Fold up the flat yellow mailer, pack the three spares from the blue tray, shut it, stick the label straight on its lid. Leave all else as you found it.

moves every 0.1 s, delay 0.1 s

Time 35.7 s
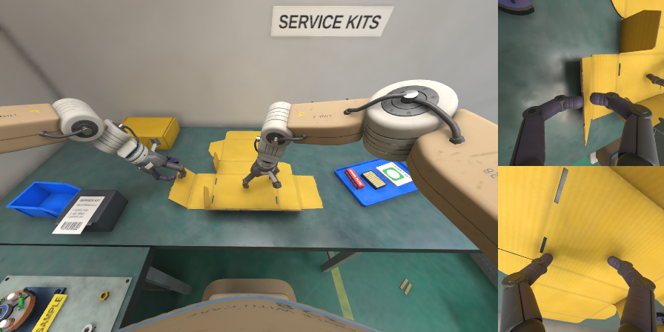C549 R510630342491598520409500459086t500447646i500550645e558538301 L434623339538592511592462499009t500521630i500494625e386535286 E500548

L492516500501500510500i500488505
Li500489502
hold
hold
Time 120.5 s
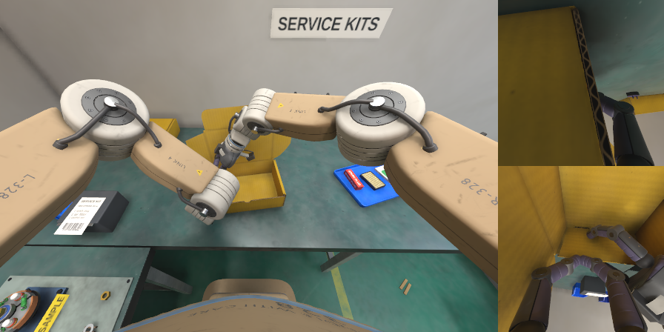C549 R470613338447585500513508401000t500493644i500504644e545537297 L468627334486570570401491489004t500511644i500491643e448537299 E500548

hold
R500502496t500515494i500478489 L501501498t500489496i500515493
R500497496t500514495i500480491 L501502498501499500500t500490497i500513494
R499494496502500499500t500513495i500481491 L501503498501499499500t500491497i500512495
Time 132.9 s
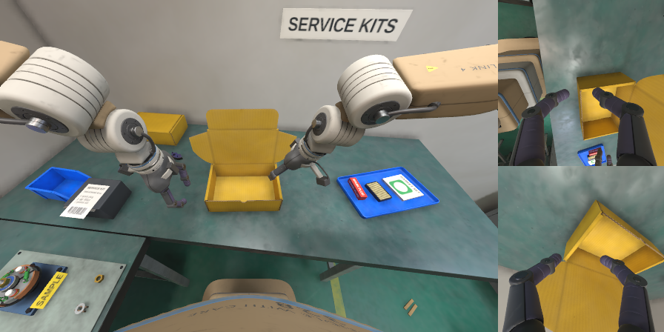C549 R526600329479592532414498448061t500461646i500539647e589518295 L455599310513598517499483598036t500526646i500474646e398507285 E500548

hold
hold
hold
hold
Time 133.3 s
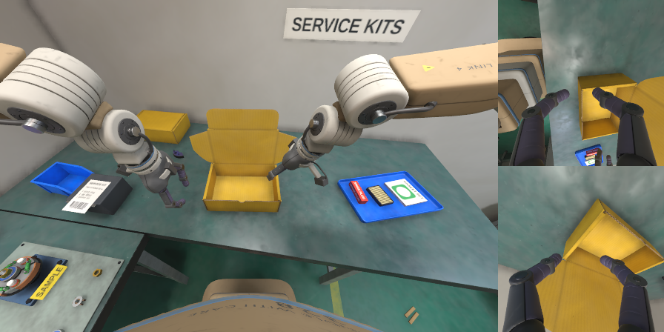C549 R527600329479592532414499448061t500461646i500539647e591518295 L456599310514597517499483598036t500526646i500474646e400507285 E500548

hold
hold
hold
E499500
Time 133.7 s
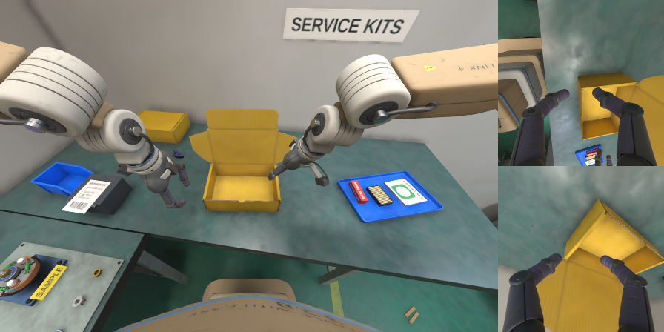C549 R526600329479592532414499448061t500461646i500539647e590518295 L456599310514598517499483598036t500526646i500474646e399507285 E500548

E487500
E465500
E445500
E444500
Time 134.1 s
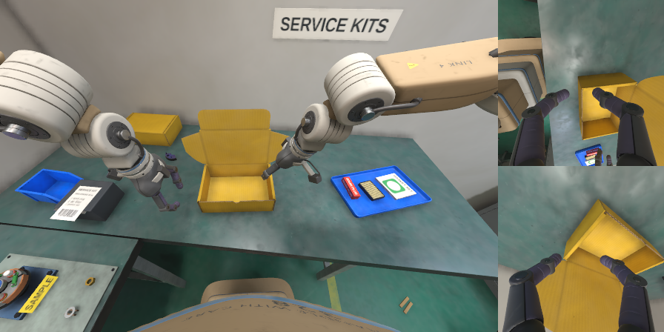C549 R519600330477592531419499442061t500461646i500539647e585518302 L449599307512598518491483598036t500526646i500474646e395507277 E496548

E461500
hold
hold
hold
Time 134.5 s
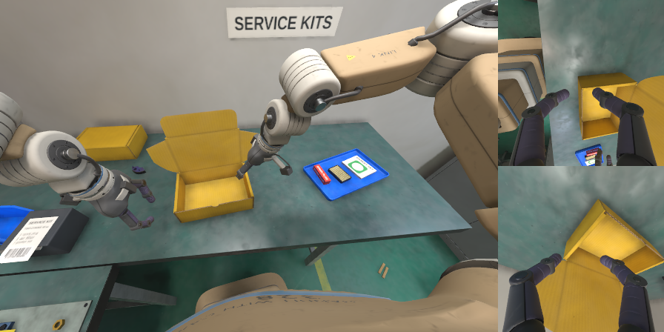C549 R501600332472592526429499429061t500461646i500539647e572518315 L437599297509598520475483595036t500526646i500474646e388507259 E486548

hold
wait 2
R517505510500502501500t500496500i500504500
R535512523500504503500
R550512531500505504500
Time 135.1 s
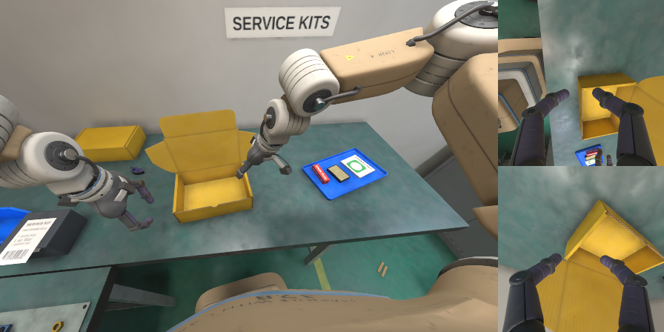C549 R506602335472592527428498430064t500459646i500540647e580521316 L437599297509598520475483595036t500526646i500474646e389507259 E486548

R560507534500505503500
R565502532500506502500e555509483
R568500528501506502500e552507478
R569499522501506501500e548508475
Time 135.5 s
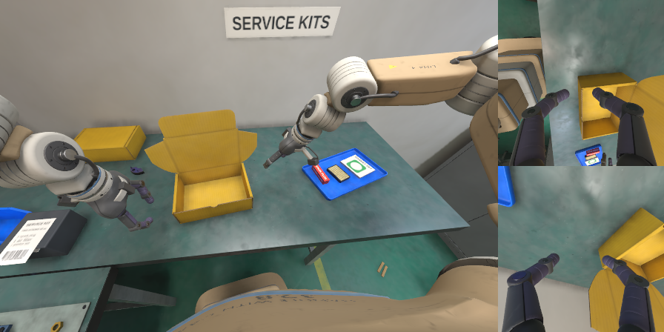C549 R527605348470591528424495436068t500457646i500542647e597526311 L437599297509598520475483595036t500526646i500474646e388507258 E486548

R571499517501507500500e543510473
R573499511502507499500e539508470
R572501504502506498500
R570507499501506497500
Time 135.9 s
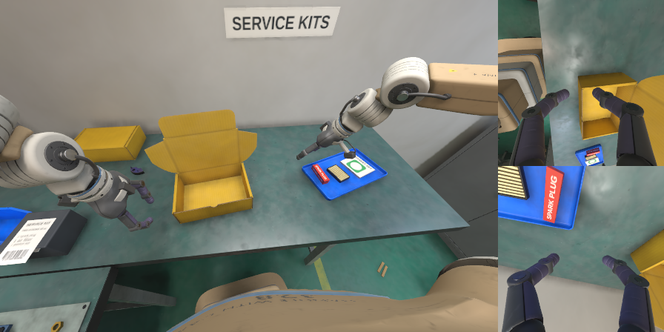C549 R557605356472590532418495443068t500457646i500542647e617529299 L437599297509598520475483595036t500526646i500474646e388507258 E486548

R567515495501506497500
R557523492501505497500
R544525492501504497500
R523515495
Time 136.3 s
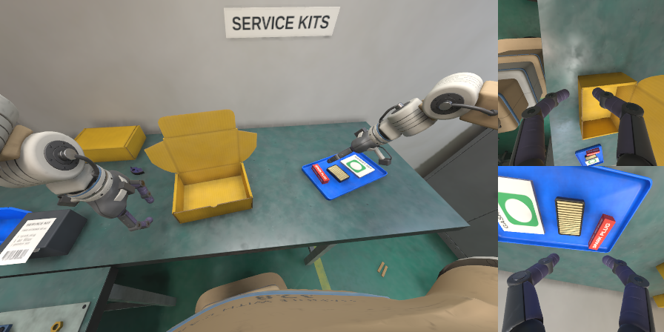C549 R585612355477590536414498449068t500457646i500542647e629535285 L437599297509598520475483595036t500526646i500474646e388507258 E486548

R507504498
hold
R499498499
R500500498500501500500
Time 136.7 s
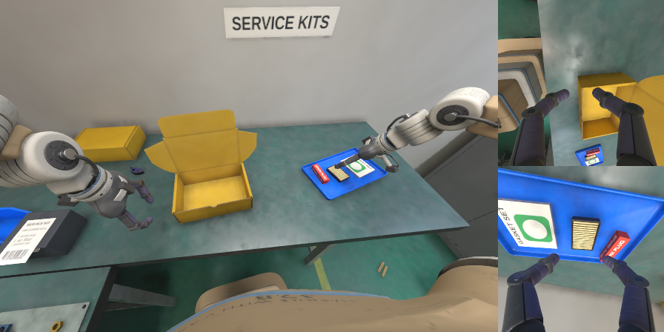C549 R591616354479591537413500451068t500457646i500542647e631538282 L436599297509598520475483595036t500526646i500474646e388507258 E486548

R500510497500503500500
R500522497500504500500
R500527497500504500500
R501524497501503500500
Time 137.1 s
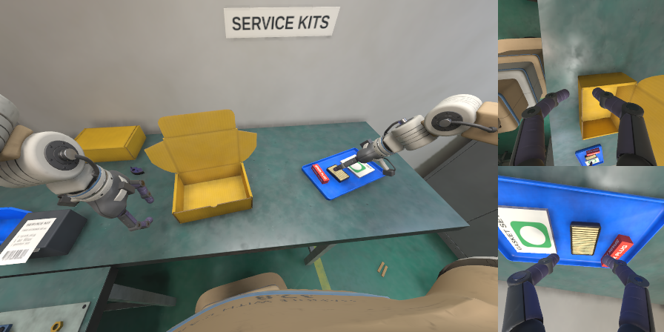C549 R592621354480591537411500454068t500457646i500542647e631539283 L437599297509598520475483595036t500526646i500474646e388507259 E486548

R501517498
R500510498
R499506499
R499503499
